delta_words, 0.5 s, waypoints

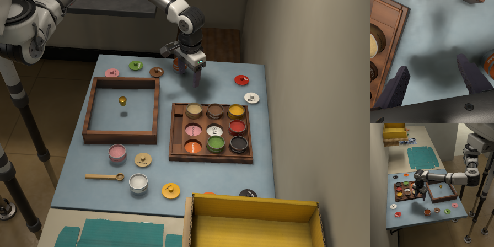R 32 944 1033, 0 100 -1, -59 0 81, 70. Base. Camera 1026, 2 75 66, 100 -2 0

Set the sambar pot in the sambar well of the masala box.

R left 24 down 17 away 122
